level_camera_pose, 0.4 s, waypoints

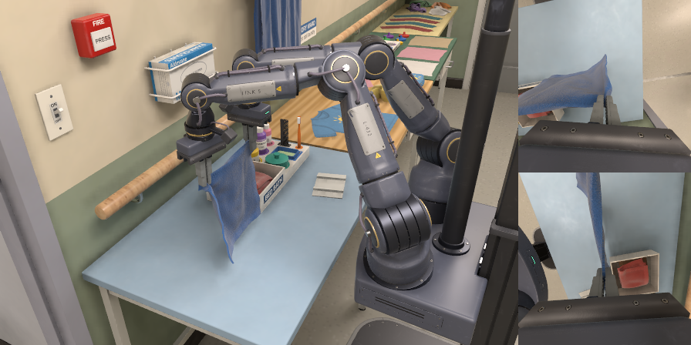R -47 557 1107, 0 100 0, -85 0 53, 3. L -156 557 933, -3 100 2, -67 -1 -74, 4. Base. Camera 830, -2 50 86, 100 4 0
R488639527500600500415500553003 L461639483497600502433499426004 B500500500

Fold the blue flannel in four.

R488640527498600501415498553000 L461641483481598511433495426000
